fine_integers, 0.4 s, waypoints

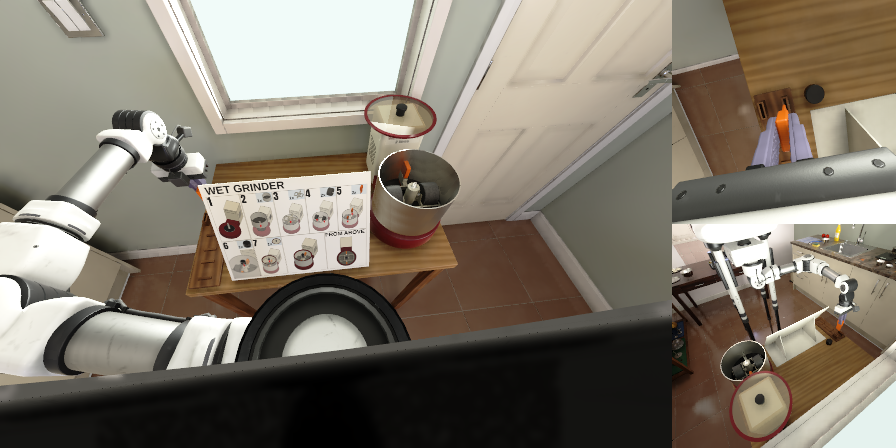R 712 334 932, 16 0 -99, 1 -100 1, 13. Base. Head -6 58. Camera 238 -8 1432, 52 -6 -85, -11 -99 0
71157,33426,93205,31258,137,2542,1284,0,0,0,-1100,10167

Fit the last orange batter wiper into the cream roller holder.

71701,19996,100494,31262,137,2543,17,0,-11,0,-1100,10165
